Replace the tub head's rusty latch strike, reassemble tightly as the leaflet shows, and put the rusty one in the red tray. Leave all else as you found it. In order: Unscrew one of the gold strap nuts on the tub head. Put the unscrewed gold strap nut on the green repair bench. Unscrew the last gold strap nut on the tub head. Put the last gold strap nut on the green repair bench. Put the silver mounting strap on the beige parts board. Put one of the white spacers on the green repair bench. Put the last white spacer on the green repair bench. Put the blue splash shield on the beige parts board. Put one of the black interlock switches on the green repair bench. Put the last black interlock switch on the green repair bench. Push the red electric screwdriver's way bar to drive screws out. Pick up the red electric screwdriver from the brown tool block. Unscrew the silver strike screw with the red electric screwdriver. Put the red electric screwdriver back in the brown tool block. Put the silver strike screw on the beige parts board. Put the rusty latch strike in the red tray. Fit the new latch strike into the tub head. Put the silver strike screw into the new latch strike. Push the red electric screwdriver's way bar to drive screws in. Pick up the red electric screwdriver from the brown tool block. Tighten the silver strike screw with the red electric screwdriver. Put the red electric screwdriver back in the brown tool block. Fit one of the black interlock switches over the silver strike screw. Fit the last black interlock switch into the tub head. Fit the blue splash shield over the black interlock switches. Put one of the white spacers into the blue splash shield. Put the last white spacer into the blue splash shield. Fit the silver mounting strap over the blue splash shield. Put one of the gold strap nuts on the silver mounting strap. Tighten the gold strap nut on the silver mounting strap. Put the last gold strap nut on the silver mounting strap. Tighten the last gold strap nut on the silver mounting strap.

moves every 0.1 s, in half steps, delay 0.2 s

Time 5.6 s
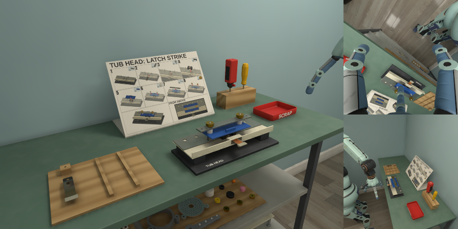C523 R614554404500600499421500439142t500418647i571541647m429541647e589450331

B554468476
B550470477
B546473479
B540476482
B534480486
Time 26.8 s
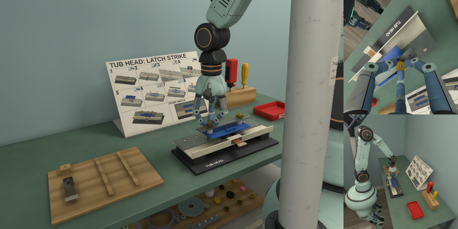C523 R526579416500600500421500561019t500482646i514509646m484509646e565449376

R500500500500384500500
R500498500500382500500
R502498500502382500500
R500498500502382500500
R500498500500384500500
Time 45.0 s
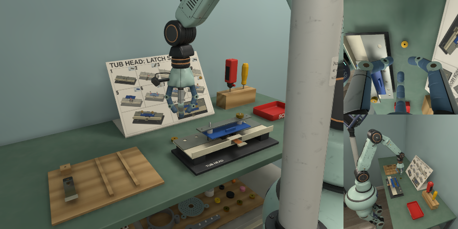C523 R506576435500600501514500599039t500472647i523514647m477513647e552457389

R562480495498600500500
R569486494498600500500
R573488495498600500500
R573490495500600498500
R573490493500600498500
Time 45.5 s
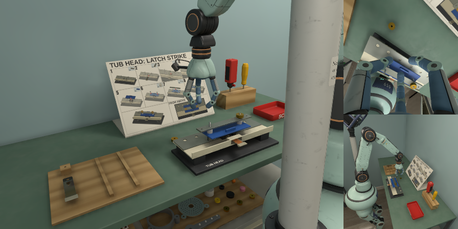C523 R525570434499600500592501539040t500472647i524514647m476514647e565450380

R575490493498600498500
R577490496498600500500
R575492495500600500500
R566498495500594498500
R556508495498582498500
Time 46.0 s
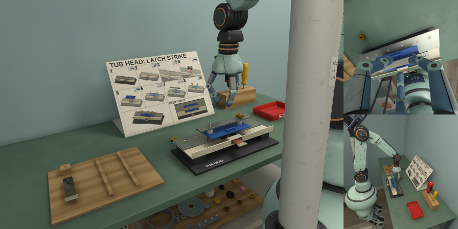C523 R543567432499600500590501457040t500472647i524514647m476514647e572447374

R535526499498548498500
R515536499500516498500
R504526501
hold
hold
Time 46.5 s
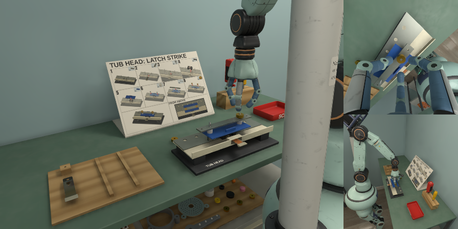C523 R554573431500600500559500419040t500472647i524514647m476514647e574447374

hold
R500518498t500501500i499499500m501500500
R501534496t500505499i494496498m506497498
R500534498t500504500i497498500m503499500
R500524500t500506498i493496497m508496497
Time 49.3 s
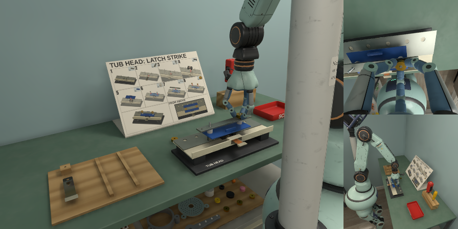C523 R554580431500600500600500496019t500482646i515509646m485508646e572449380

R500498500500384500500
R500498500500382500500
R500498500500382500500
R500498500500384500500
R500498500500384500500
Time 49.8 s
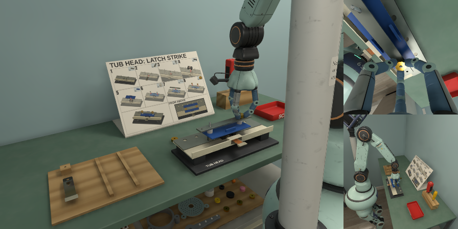C523 R554580431500600500548500588019t500483646i515509646m485508646e572449380

R500498500500384500500
R500498500500384500500
R500498500502384500500
R500498500502384500500
R500498500500382498500t500514493m520492489
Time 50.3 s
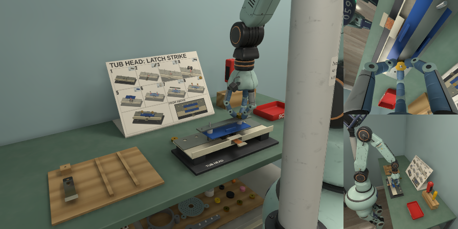C523 R554580431500600500444500583019t500483646i515509646m485508646e572449380

R500498500500382498500
R500498498500384500500
R500498498500384500500
R500498498500382498500
R500498498500382498500
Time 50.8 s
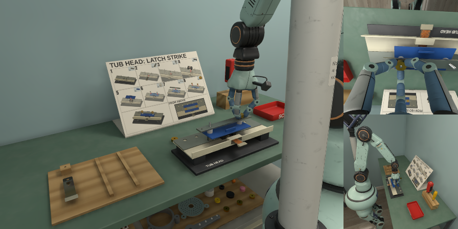C523 R554580431500600500401500487019t500483646i515509646m485509646e572449379

R500498498500384500500
R500498498500384500500t500511495i486491492m516494492
R502498498500384500500t500504499i495497498m506498498
R502498498500392500500t500499500i501500500m499501500
R500498498502432500500t500497500i503501500m498502500
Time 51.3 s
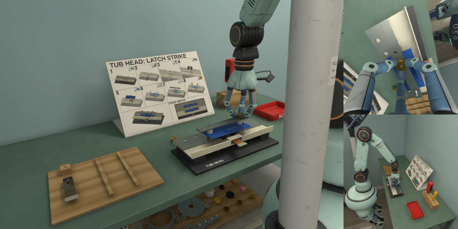C523 R554580431500600500467500406019t500482646i515509646m485509646e572449380

R500500500502476500500t500495500i505502500m496503500
R500500500500496500500t500495500i505502500m496503500
hold
R500500500500508500500
R500500500500550500500
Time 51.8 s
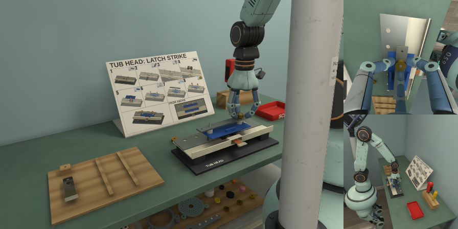C523 R554580431500600500508500400031t500476647i520512646m480512647e572449379

R500500500500594500500
R500500500498612500500
R500500500498616502500
R500500500500618502500
R500500500500618500500
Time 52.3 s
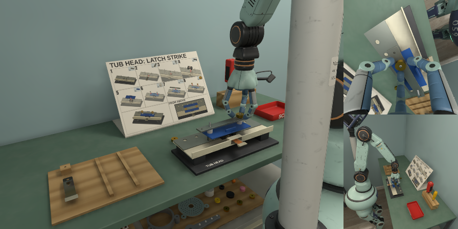C523 R554580431500600500443500418033t500475647i521512647m479512647e572449379

R500500500498618500500
R500500500500616500500
R500500500500616500500
R500500500500618502500
R500500500500620502500
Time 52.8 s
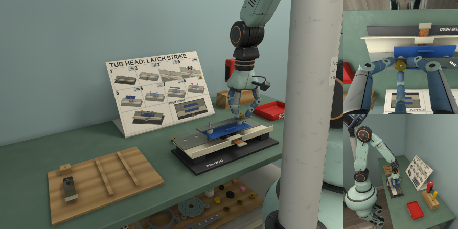C523 R554580431500600500401500514033t500475647i521512647m479512647e572449379

R500500500500616500500
R500500500498616500500
R500500500500618502500
R500500500500618502500
R500500500500618500500
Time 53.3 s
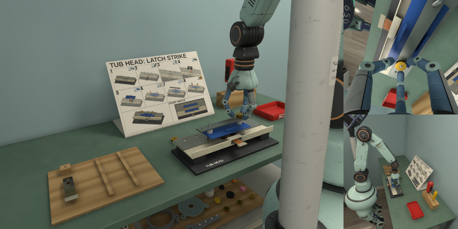C523 R554580431500600500480500598033t500475647i521512647m479512647e572449379

R500500500500618500500
R500500500500618500500
R500500500500616502500
R500500500500618502500
R500500500500616500500
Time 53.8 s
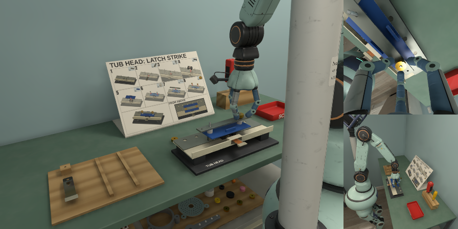C523 R554580431500600500571499570033t500475647i521512647m479512647e572449379

R500500500500616500500
R500500500500618500500
R500500500500618500500t500505500i496498500m505497500
R500500500500616500500
R500500500500608502500t500506500i496498500m505497500
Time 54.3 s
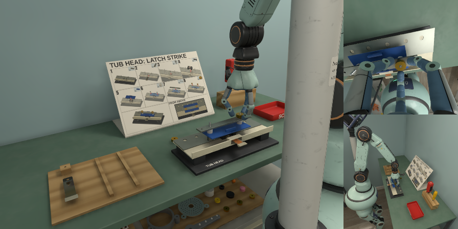C523 R554580431501600500595500467033t500475647i521512647m479512647e572449379

R500500500500568502500t500506500i496497500m505497500
R500500500500524500500t500501500i496497500m506497500
Ri496497500m501499499
Rt500507497i494497497m507496496
R502500500500492500500t500512494i488494493m513492492
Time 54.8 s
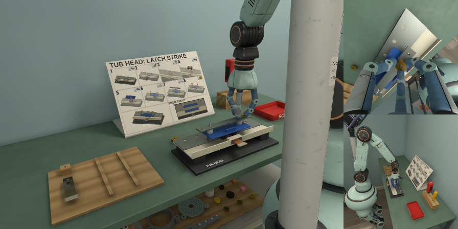C523 R554580431500600500557500418022t500480648i517509647m484509648e572449379

R500500500500450500500t500514494i486493492m515491492
R500498500500406500500t500512495i489494494m514492493
R500498500500386498500t500512495i488491493m516493492
R500498500500384498500t500513494i487490492m518493491
R500498500500384500500t500514494i486489491m519492490
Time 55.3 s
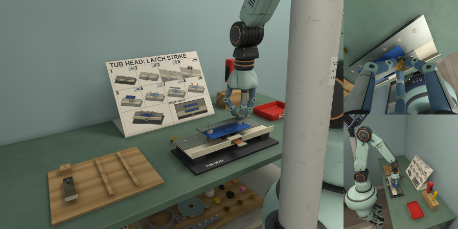C523 R554580431500600500588500453019t500482647i515510646m484507647e572449379

R502498500500384500500
R502498500500382500500m518492490
R502498500500382500500
R502498500500384500500
R500498500500382500500
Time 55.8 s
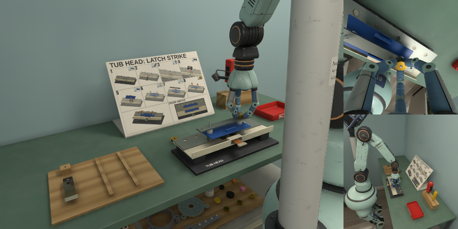C523 R554580431500600500582500557019t500482647i515509646m485507647e572449379

R500498500500382500500
R500498500500384500500
R500498500502382500500
R500498500502384500500
R500498500500382498500i485489491m518493491
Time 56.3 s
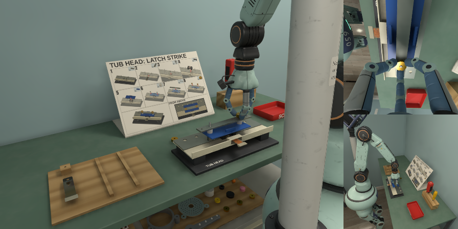C523 R554580431500600500485500599019t500483647i515509646m485508647e572449379

R500498500500382498500
R500498500500382500500
R500498500500384500500
R500498500500382500500
R498498498500382500500
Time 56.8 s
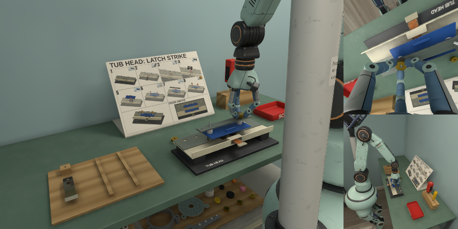C523 R554580431499600500405500532019t500483647i515509646m485508647e572449379

R500498498502382498500
R500498498502382498500
R500498498500382500500i485487490m519493490
R500498498500384500500t500510495i489490493m514495493
R500498498500382500500t500503499i496497498m505498498
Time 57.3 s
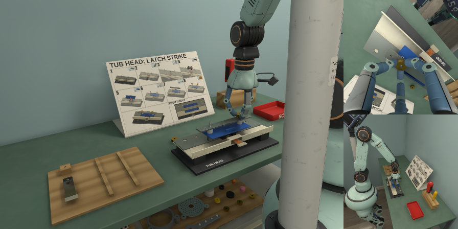C523 R554580431500600500430500429019t500483647i515510646m485508647e572449379

R500498498500392498500t500499500i501501500m499500500
R502498498500432498500t500497500i503502500m497502500
R500498498500474500500t500496500i504502500m496503500
R500500500t500494499i506503500m495505499
Ri503501500m496503499
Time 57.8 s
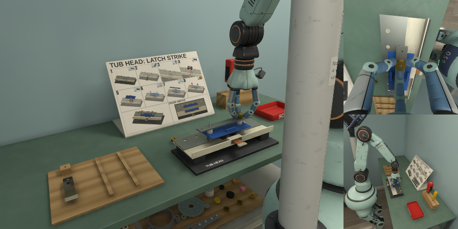C523 R554579431500600500507500400024t500480647i517511646m482509647e572449379

Rt500498500m498502500
R500500500500516500500
R500500500500558500500m501500500
R500500500500598500500
R500500500500614500500
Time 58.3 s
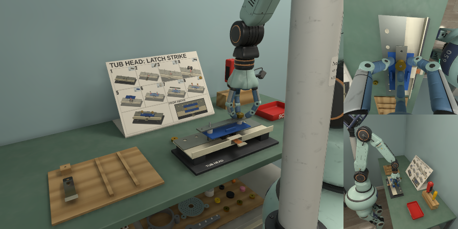C523 R554579431500600500497500400034t500475647i521512647m478513647e572449379

R500500500500616500500
R500500500500618500500
R500500500500618500500
R500500500500616502500
R500500500500618502500
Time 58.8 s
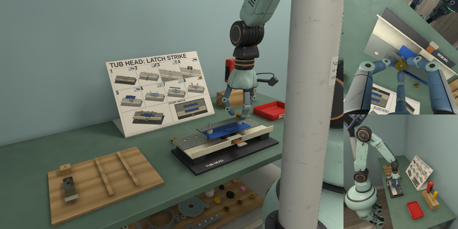C523 R554579431500600500411500454033t500475647i521512647m479513647e572449379

R500500500500618500500
R500500500498618500500
R500500500498618502500
R500500500500616500500
R500500500500616500500
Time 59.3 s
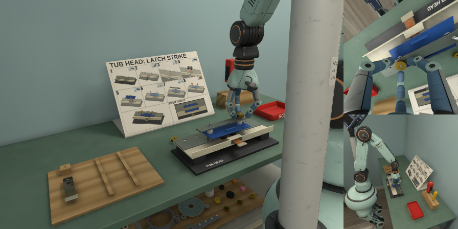C523 R554579431500600500420500560033t500475647i521512647m479513647e572449379

R500500500500616500500
R500500500500618500500
R500500500500618502500
R500500500500618502500
R500500500500616500500
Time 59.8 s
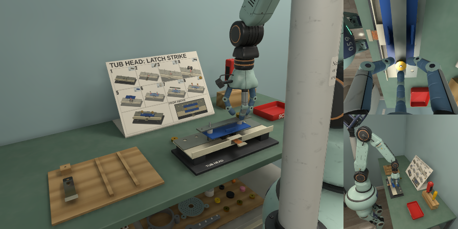C523 R554579431500600500517500599033t500475647i521512647m479513647e572449379

R500500500500616500500
R500500500500618500500
R500500500500618500500
R500500500500618500500
R500500500500618502500
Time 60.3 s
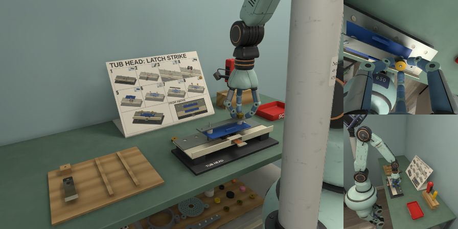C523 R554579431500600500596500529033t500475647i521512647m479513647e572449379

R500500500500618502500t500506500i496497500m504497500
R500500500500616500500
R500500500500602500500t500506500i496498500m504497500
R500500500500558500500t500506500i495498500m505498500
R500500498t500501499i496498500m505498500
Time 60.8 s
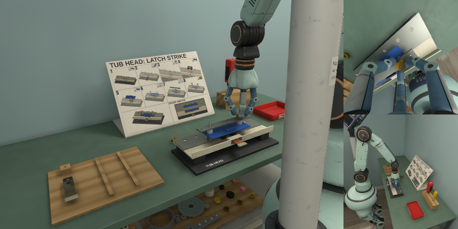C523 R554580431500600500570500429025t500480647i518510647m482510647e572449379

Ri498499500m501500500
R500500498500500500500t500507497i494497497m505496497
Rt500513495i488494494m511493494
R500500500500486500500t500517493i483491490m516490490
R500500500500442500500m516491491
R500498498500402498500
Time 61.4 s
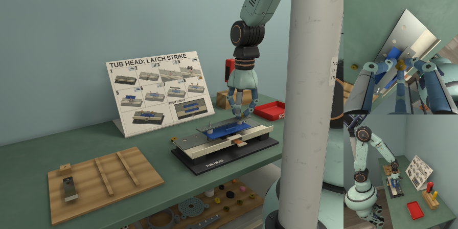C523 R554579431500600500557501418020t500482647i516508647m484509647e572449379

R500498498500386498500i485490491
R502498498500382498500
R502498498500382500500
R502498498500382500500
R502498500500382498500
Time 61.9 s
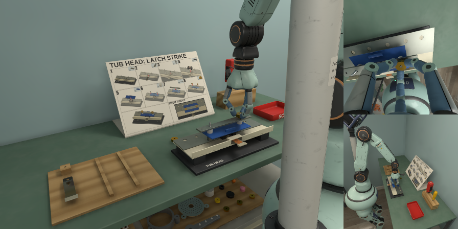C523 R554579431500600500599500488019t500482647i515509646m484508646e572449379

R502498500500382498500
R502498500500382500500
R502498500500382500500
R502498500500384500500
R502498500500384500500
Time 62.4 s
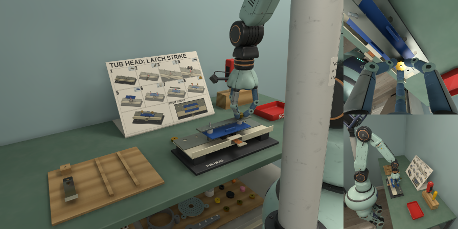C523 R554579431500600500555500583019t500483647i515509646m484508646e572449379

R502500500502382500500t500514493i485489490m516493491
R500500502502382500500
R500498502500384498500
R500498502500384498500
R500498502500384500500
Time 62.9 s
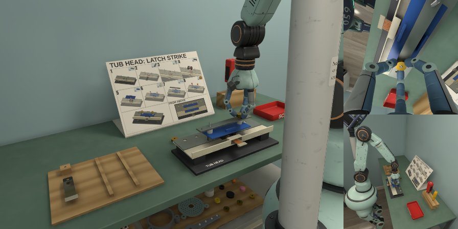C523 R554579431499600500450499587019t500483647i515509646m484509646e572448379

R500498500502382500500
R500498500502382500500
R498498500500382500500
R498498500500382498500
R500498500500384498500
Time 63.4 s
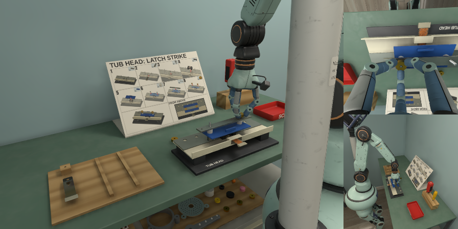C523 R554579431499600500401499484019t500483647i515509646m485509646e572449379

R500498500500384500500
R500498500500382500500t500509496i490493495m511495495
R500498498500382500500t500502499i498498499m503499499
R498498498500396500500t500498500i501501500m499501500
R500500498500442500500t500497500i503502500m497502500
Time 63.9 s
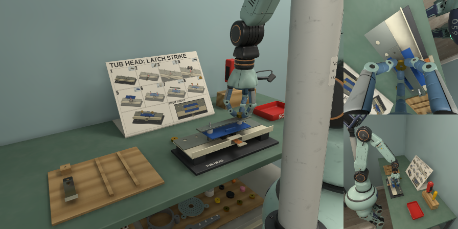C523 R554579431500600500459500409019t500483647i515509646m484509646e572449379

Rt500494500i505503500m495503500
R500500500500498500500t500494499i505503500m495504500
Rt500496499i503502500m497502500
R500500500500514500500t500499500
R500500500500560500500
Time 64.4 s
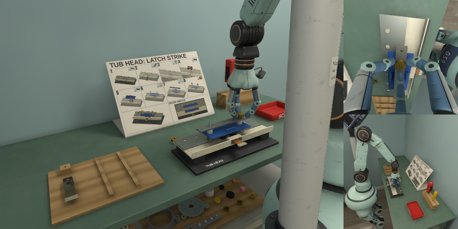C523 R554579431500600499507499400031t500476647i520511646m480512647e572449379

R500500500500600500500t500501500
R500500500500614500500
R500500500500616500500
R500500500500616500500
R500500500500618500500
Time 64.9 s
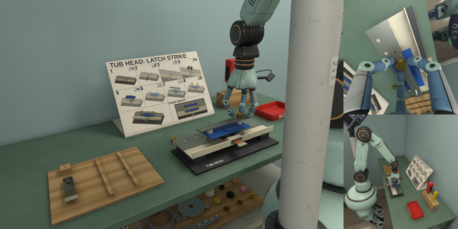C523 R554579431500600500438500421033t500475646i521512646m478513647e572449379

R500500500500618500500
R500500500500616500500
R500500500500618500500
R500500500500618500500
R500500500500618502500
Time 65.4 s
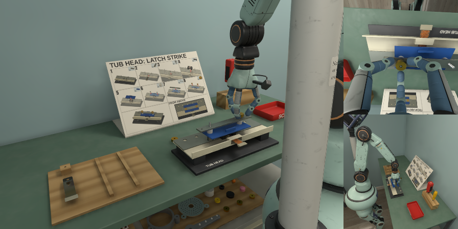C523 R554579431500600500400500509033t500476646i521512646m478513647e572449379

R500500500500618502500
R500500500500618500500
R500500500498616500500
R500500500500618502500
R500500500500616502500
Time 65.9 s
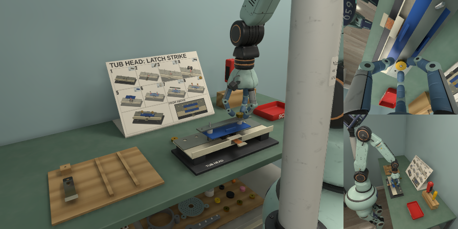C523 R554579431500600500463500593033t500476646i521512646m478513647e572449379

R500500500500618500500
R500500500500616500500
R500500500500618500500
R500500500500616500500
R500500500500618500500
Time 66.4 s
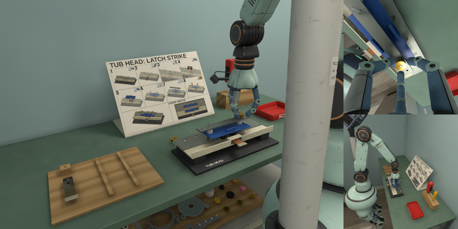C523 R554579431500600500567500574033t500476646i521512646m478513647e572449379

R500500500500618502500
R500500500500616502500
R500500500500618500500t500504500i496498500m504497500
R500500500500616500500
R500500500500600500500t500504500i496498500m504498500
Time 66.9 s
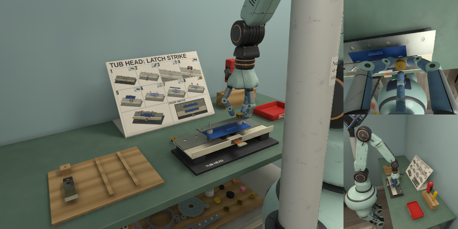C523 R554579431499600500596501474033t500476646i521512646m478513647e572449379

R500500500500558500500t500504500i496498500m505498500
Rt500504500i496498500m505498500
Rt500505500i496497500m505497500
Rt500503499i496497498m505497498
R500500500500486500500t500508496i489494494m511493494
